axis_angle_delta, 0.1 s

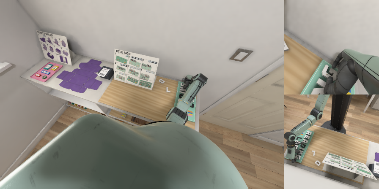R 791 100 42, -4 7 -100, 93 37 -1, 21, tips 23 28 129, 23 83 131, 8 54 76, -13 52 68. Base. Head 41 58. Camera 82 44 792, 40 34 -85, 65 -76 0

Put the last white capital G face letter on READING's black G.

position: -0.2 0.4 1.2; rotation: -0.77 -0.43 0.47 2.7; gripper: 2.7; thumb: -0.1 -0.5 0.1; index: -0.1 0.6 0.0; middle: 0.0 -0.1 0.6; ring: 0.0 -0.1 0.5
base: 0.0 0.0 0.0
